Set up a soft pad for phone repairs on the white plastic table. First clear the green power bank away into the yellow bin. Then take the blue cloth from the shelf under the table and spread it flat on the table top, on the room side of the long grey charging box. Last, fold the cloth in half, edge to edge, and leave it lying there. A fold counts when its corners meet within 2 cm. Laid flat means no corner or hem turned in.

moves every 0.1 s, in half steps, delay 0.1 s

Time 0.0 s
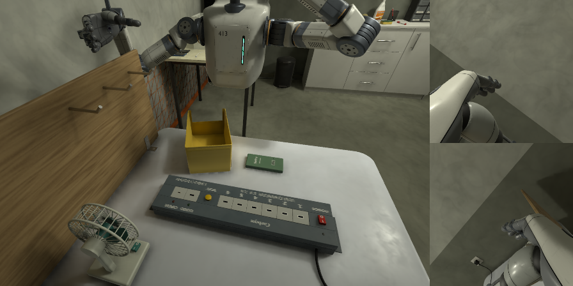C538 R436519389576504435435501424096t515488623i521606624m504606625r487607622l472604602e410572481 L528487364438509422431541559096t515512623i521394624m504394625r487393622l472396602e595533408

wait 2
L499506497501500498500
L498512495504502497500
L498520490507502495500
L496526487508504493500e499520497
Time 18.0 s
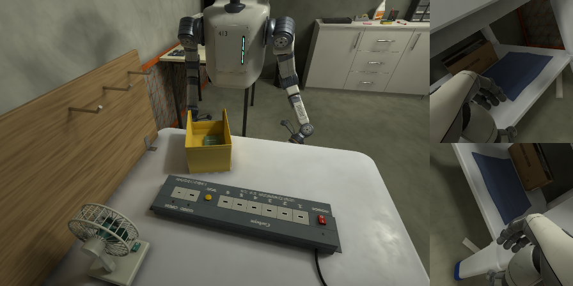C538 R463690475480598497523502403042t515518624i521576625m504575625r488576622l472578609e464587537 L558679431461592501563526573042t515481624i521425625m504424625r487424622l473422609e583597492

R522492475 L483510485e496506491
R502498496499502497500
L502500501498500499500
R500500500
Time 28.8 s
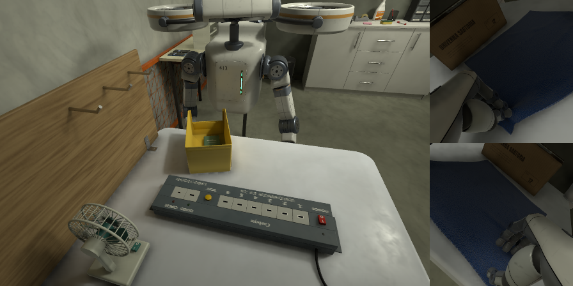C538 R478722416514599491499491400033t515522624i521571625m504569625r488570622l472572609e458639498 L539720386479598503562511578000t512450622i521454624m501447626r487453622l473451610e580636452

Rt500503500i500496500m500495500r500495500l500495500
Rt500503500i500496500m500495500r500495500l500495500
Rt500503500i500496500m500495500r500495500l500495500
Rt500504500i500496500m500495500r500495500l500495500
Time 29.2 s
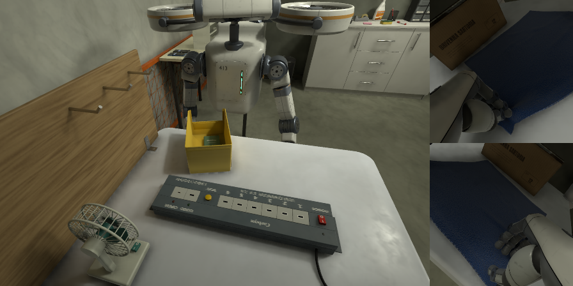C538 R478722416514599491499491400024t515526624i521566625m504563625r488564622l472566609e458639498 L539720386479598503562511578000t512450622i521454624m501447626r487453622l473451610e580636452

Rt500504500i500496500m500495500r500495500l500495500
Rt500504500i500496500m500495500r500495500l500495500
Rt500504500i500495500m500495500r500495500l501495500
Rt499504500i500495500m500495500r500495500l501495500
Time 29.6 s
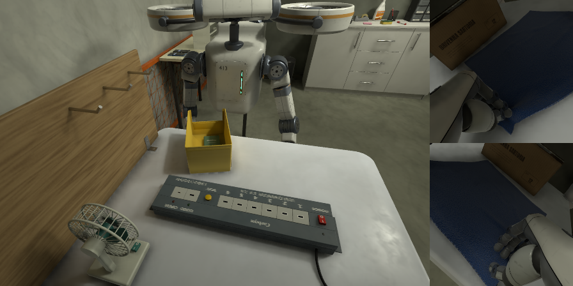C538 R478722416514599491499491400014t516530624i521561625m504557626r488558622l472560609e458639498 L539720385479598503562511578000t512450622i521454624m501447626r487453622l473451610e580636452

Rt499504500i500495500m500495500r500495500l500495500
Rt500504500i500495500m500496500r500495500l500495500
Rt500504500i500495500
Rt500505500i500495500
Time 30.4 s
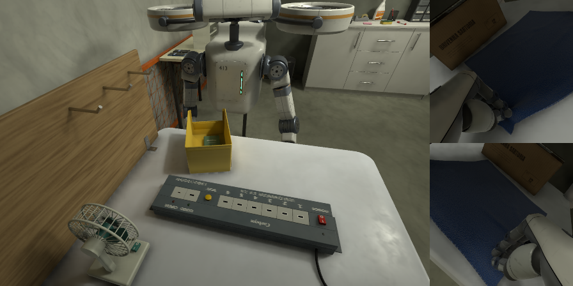C538 R478723416514599491500491400000t515540625i521552626m504551626r488551622l473553609e458639498 L539720385479598503562511578000t512450622i521454624m501447626r487453622l473451610e580636452

Rt502520492i499488495m500494497
Rt502520491i499488495
Rt501511496i499492497m500498499
Rt501502499i500497499m500500499
Rt501500499i500498499m500501500
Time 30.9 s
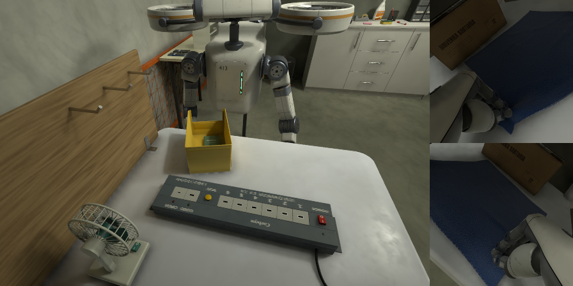C538 R478723416514599491499491400000t514543624i521552626m504550625r488551622l473553609e458639498 L539720385479598503562511578000t512450622i521454624m501447626r487453622l473451610e580636452

Rm500499500
Rm500499500
Rt500497500i500503500m500505500r499505501l499505501
R500498500t500486501i500511501m500516501r499511500l499511501
Rt500478501i501522501m500521502r500522500l500518501
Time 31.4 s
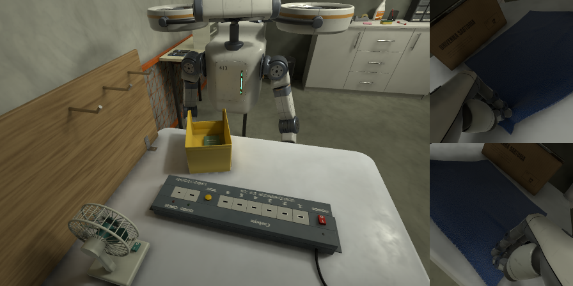C538 R478723416514599491499491400000t515541623i522552626m504550625r488552622l472554609e458639498 L539720385479598503562511578000t512450622i521454624m501447626r487453622l473451610e580636452

R500498500t500480500i500519500m500520500r500517500l501519499
Rt500488500i499514499r501510499
Rt500496500i499505499r500506499l500508499
Rl500503500
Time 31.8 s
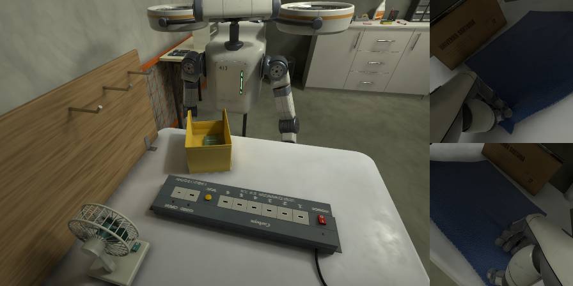C538 R478723416514599491499491400041t515519624i521574626m504575625r488572622l473576609e458639498 L539720385479598503562511578000t512450622i521454624m501447626r487453622l473451610e580636452

R500502500r500503500
R500504500
hold
R500504500
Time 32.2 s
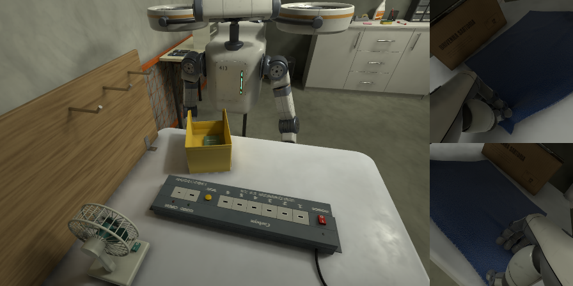C538 R478723416514599491499491400042t515518624i521575625m504575625r488576621l473578609e458639498 L539720385479598503562511578000t512450622i521454624m501447626r487453622l473451610e580636452

R500504500
R500504500
hold
R500504500
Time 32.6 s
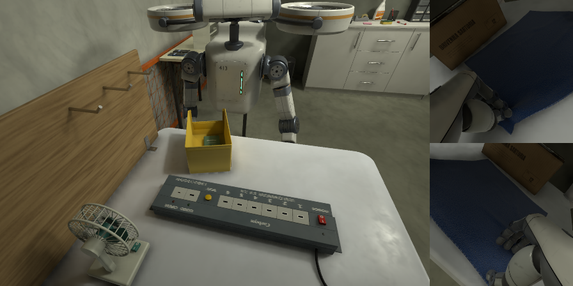C538 R478724416514599491499491400042t515518624i521575625m504575625r488576621l473578609e459639497 L539720385479598503562511578000t512450622i521454624m501447626r487453622l473451610e580636452

hold
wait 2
R500502500
R500504500
Rt501500500
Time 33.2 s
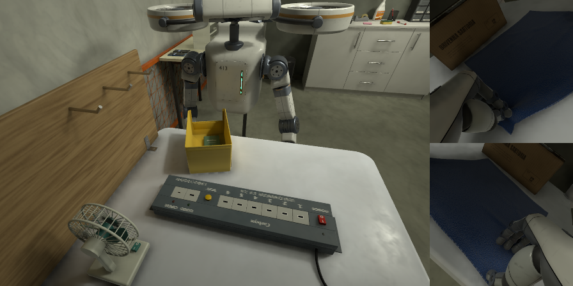C538 R478724416514599491499491400042t515518624i521575625m504575625r488576621l473578609e459639497 L539720385479598503562511578000t512450622i521454624m501447626r487453622l473451610e580636452

R500504500
R500506500
hold
Rt500504500i500495500m500495500r500496500l500496500
hold
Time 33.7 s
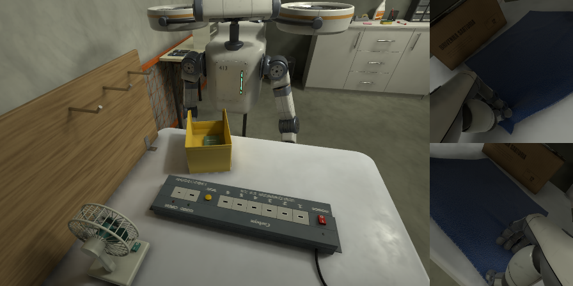C538 R478724416514599491500491400042t515518624i521575625m504575625r488576621l473578609e459639497 L539720386479598503562511578000t512450622i521454624m501447626r487453622l473451610e580636452

R502504501t500504500i500495500m500495500r500495500l500496500
Rt499504500i500495500m500495500r500496500l500496500
Ri500495500m500495500r500496500l500496500
Rt500503500i500495500m500495500r500496500l500496500
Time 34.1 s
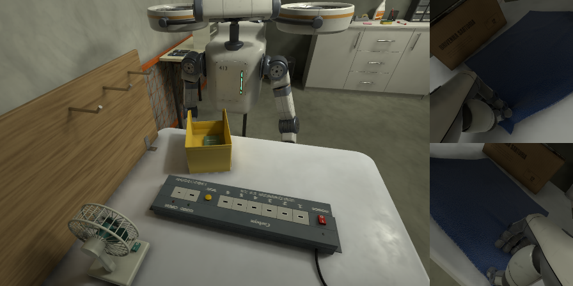C538 R478725416514599492500492400031t515522624i521568625m504568625r488570621l473572609e459639497 L539720385479598503562511578000t512450622i521454624m501447626r487453622l473451610e580636452

Rt500504500i500495500m500495500r500496500l500495500
Ri500495500m500495500r500496500l500495500
R500504500t499504500i500495500m500495500r500496500l500494500
Rt499504500i500494500m500495500r500496500l500494500
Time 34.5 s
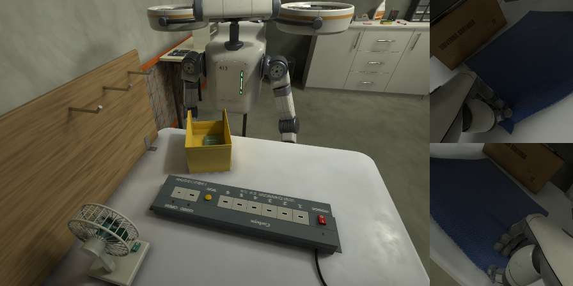C538 R478725416514599491500491400021t516526624i521561626m504562625r488565621l472566610e459639497 L539720386479598503562511578000t512450622i521454624m501447626r487453622l473451610e580636452

R499506502i500494500m500495500r500496500l500494500
Rt500504500i500494500m500495500r500496500l500494500
Rt500504501i500494500m500495500r500496500l500494500
Ri500494500m500494500r500496500l500494500
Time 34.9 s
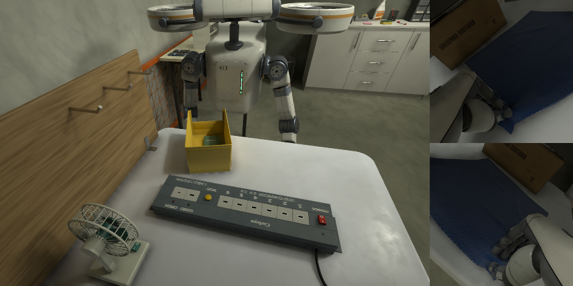C538 R478725416514599491499491400010t516531624i521555626m504557626r488560621l472558610e459639496 L539720386479598503562511578000t512450622i521454624m501447626r487453622l473451610e580636452

Rt499504500i500493499m500494500r500496500l500494500
Rt499506499m500494499r500496500l500494500
Rt499507500m500494500r500496500l500495499
Rr500495500
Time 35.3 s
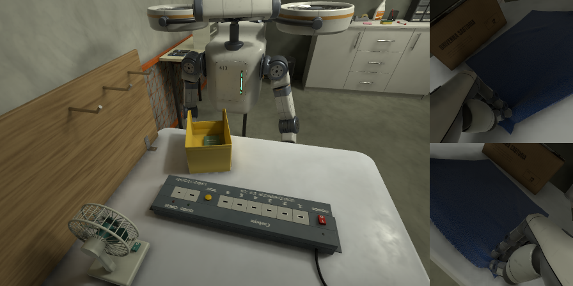C538 R478725416514599491500491400000t516534625i521549625m504550626r488554621l472550610e459639496 L539720386479598503562511578000t512450622i521454624m501447626r487453622l473451610e580636452

R499508502t500507498m500498499r500493500
Rt501522492i498489495m501493496
R500508504t503534484i497482491m501489494
Rt504539480i497479489m501487494
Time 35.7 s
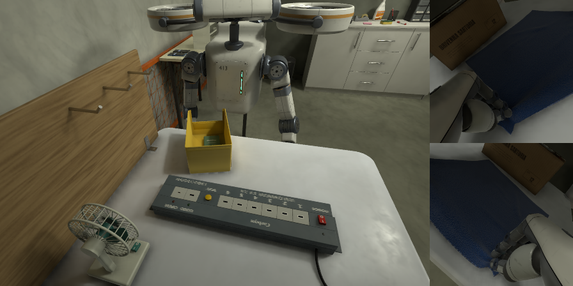C538 R479725416514599491500491400000t516539624i520545624m503549626r488548622l472549609e459639496 L539720386479598503562511578000t512450622i521454624m501447626r487453622l473451610e580636452

R498506504t504536481
hold
hold
R500506504
R508498511 L508494506
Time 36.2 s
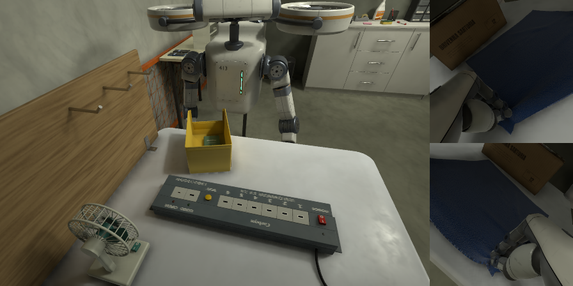C538 R478725416514599491499491400000t517540624i522547625m506549627r488547621l472549609e459639496 L539720386479598503562511578000t512450622i521454624m501447626r487453622l473451610e580636452

R527476522 L527476522
R544456533 L545460539
R553452538500498500500 L554460548498500499500
R560458541496492498500 L561464553496500500500
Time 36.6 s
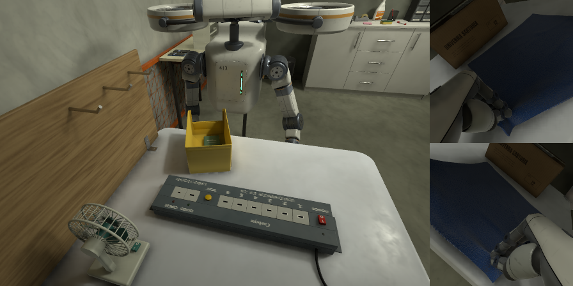C538 R485718421514599491500491400000t517540624i522547625m506549627r488547621l472549609e465638506 L546714391480598503562511578000t512450622i521454624m501447626r487453622l473451610e590632462

R565468544492484498500 L567472558491500500500
R571476545490478497500 L576480563487500498500
R573482546490476497500 L578486564487500500500
R574486549490476497500 L579486565487498500500
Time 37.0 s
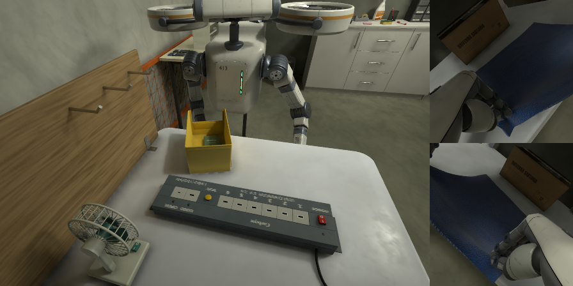C538 R500711430517598488512485402000t517540624i522547625m506549627r488547621l472549609e467635515 L561708404481598495562516577000t512450622i521454624m501447626r487453622l473451610e599626477

R574488549491476495500 L579488565487498500500
R573486546489476495500 L578488564486500497500
R576486550488476496500 L581488566486500497500
R576486550490476497500 L581488566487500500500
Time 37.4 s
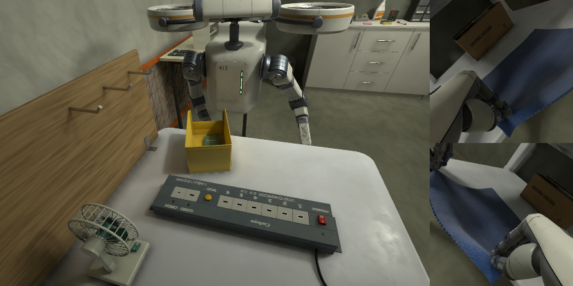C538 R514709440522596484527479406000t517540624i522547625m506548627r488547621l472549609e468633519 L575705415481597486561523576000t512450622i521454624m501446626r487453622l473451610e598622489

R575486547491476495500 L579488565487500500500
R575486547490476497500 L579488565485498499500
R574486549490476497500m499488493 L578488564487498500500t508471483
R562488541491480495500 L565490553489500499500
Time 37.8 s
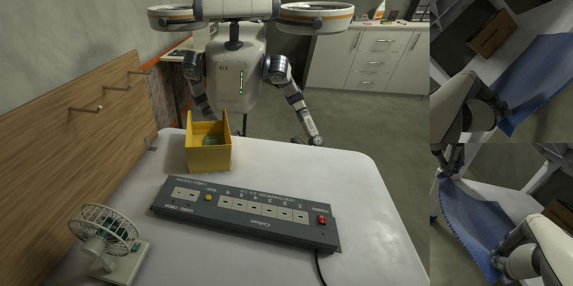C538 R531705450527594481543471414000t518540624i522548625m506548627r488547621l472549609e471631523 L593702429482595475561531573000t512450622i521454624m501446626r487453622l473451610e595620498

R533494523495488497500 L537494530
R511498505
hold
hold
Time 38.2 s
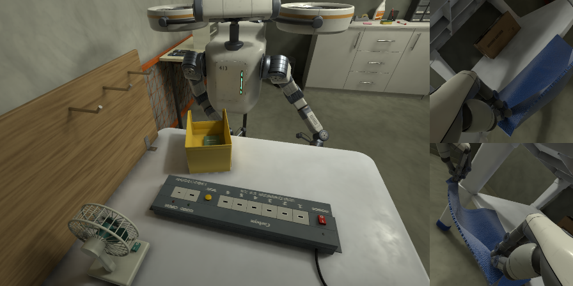C538 R539704456531593480550466420000t517540624i522548625m505548626r488547621l472549609e473630523 L602701436482594470561534571000t511450622i521454624m501446626r487453622l473451610e595619499

hold
hold
hold
hold
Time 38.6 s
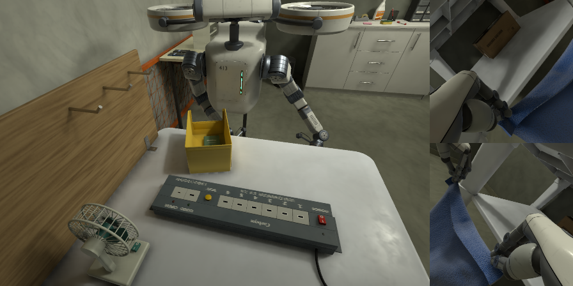C538 R539704456531593480550466420000t517540624i522548625m505548626r488547621l472549609e473630523 L602701436482594471561534571000t511450622i521454624m501446626r487453622l473451610e595619499

hold
hold
hold
hold
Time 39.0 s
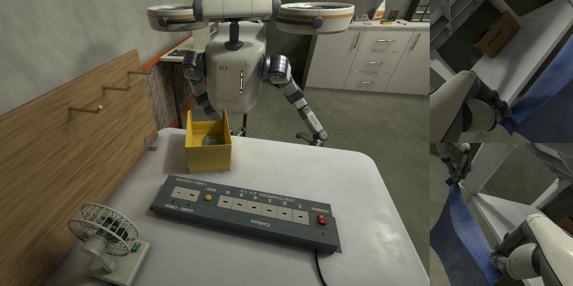C538 R539704455531593480550466420000t517540624i522548625m505548626r488547621l472549609e473630523 L602701436482594471561534571000t511450622i521454624m501446626r487453622l473451610e595619499

hold
hold
hold
hold
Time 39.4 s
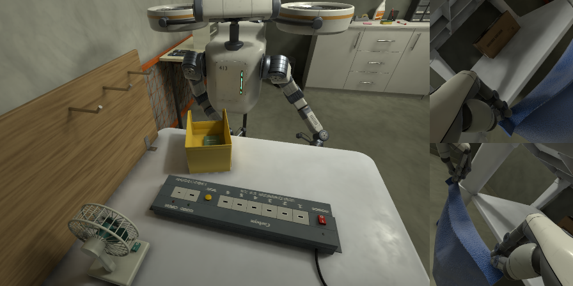C538 R539704455531593480550466420000t517540624i522548625m505548626r488547621l472549609e473630523 L602701436482594471561534571000t511450622i521454624m501446626r487453622l473451610e595619499

hold
hold
hold
hold
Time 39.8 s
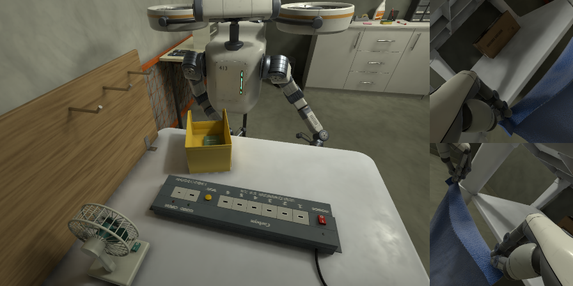C538 R539704455531593480550466420000t517540624i522548625m505548626r488547621l472549609e473630523 L602701436482594471561534571000t511450622i521454624m501446626r487453622l473451610e595619499

hold
hold
hold
hold
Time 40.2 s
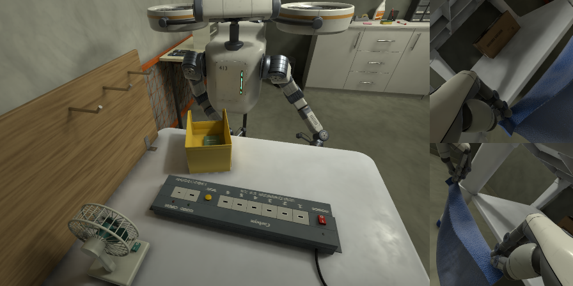C538 R539704455531593480550466420000t517540624i522548625m505548626r488547621l472549609e473630523 L602701436482594471561534571000t511450622i521454624m501446626r487453622l473451610e595619499

hold
hold
hold
hold
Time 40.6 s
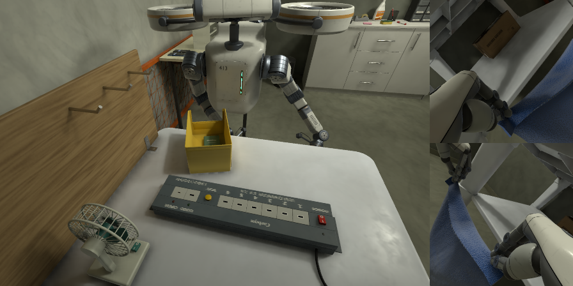C538 R539704455531593480550466420000t517540624i522548625m505548626r488547621l472549609e473630523 L602701436482594471561534571000t511450622i521454624m501446626r487453622l473451610e595619499

hold
hold
hold
hold
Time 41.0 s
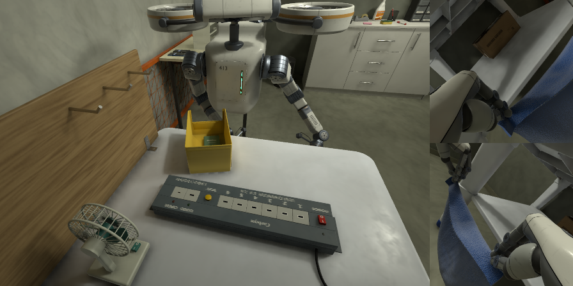C538 R539704455531593480550466420000t517540624i522548625m505548626r488547621l472549609e473630523 L602701436482594471561534571000t511450622i521454624m501446626r487453622l473451610e595619499

hold
hold
hold
hold
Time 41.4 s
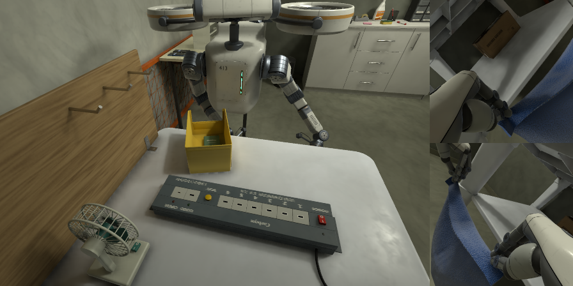C538 R539704455531593480550466420000t517540624i522548625m505548626r488547621l472549609e473630523 L602701436482594471561534571000t511450622i521454624m501446626r487453622l473451610e595619499

hold
hold
hold
hold
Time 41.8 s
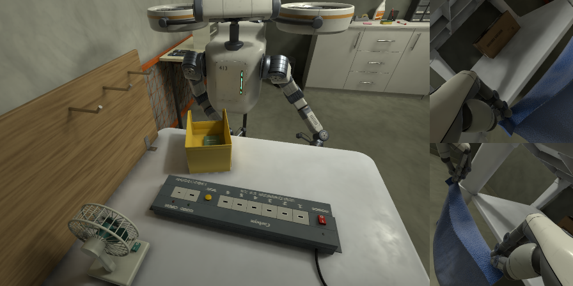C538 R539704455531593480550466420000t517540624i522548625m505548626r488547621l472549609e473630523 L602701436482594471561534571000t511450622i521454624m501446626r487453622l473451610e595619499

hold
hold
hold
hold
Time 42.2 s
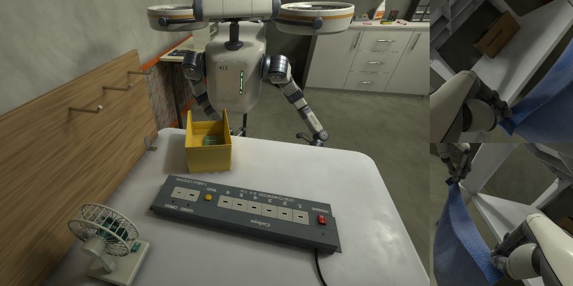C538 R539704455531593480550466420000t517540624i522548625m505548626r488547621l472549609e473630523 L602701436482594471561534571000t511450622i521454624m501446626r487453622l473451610e595619499

hold
hold
hold
hold
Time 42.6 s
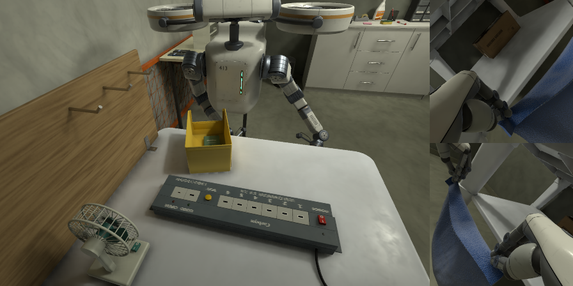C538 R539704455531593480550466420000t517540624i522548625m505548626r488547621l472549609e473630523 L602701436482594471561534571000t511450622i521454624m501446626r487453622l473451610e595619499

hold
hold
hold
hold
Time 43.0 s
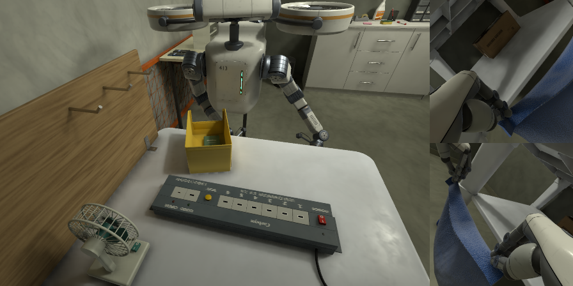C538 R539704455531593480550466420000t517540624i522548625m505548626r488547621l472549609e473630523 L602701436482594471561534571000t511450622i521454624m501446626r487453622l473451610e595619499

hold
hold
hold
hold
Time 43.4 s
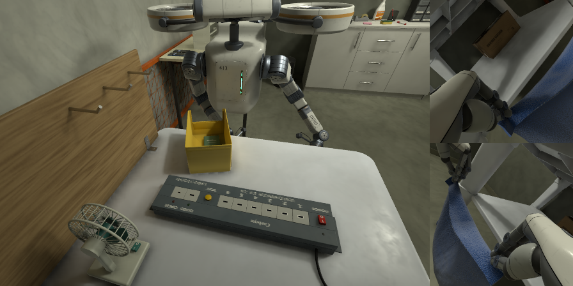C538 R539704455531593480550466420000t517540624i522548625m505548626r488547621l472549609e473630523 L602701436482594471561534571000t511450622i521454624m501446626r487453622l473451610e595619499

hold
hold
hold
hold
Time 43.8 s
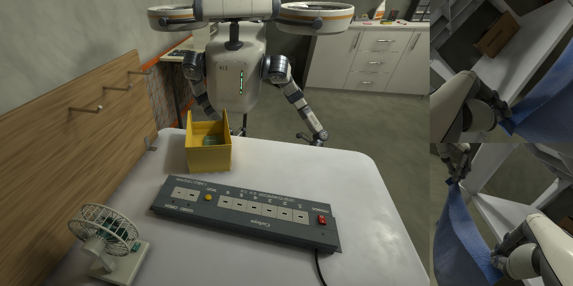C538 R539704455531593480550466420000t517540624i522548625m505548626r488547621l472549609e473630523 L602701436482594471561534571000t511450622i521454624m501446626r487453622l473451610e595619499

hold
hold
hold
hold
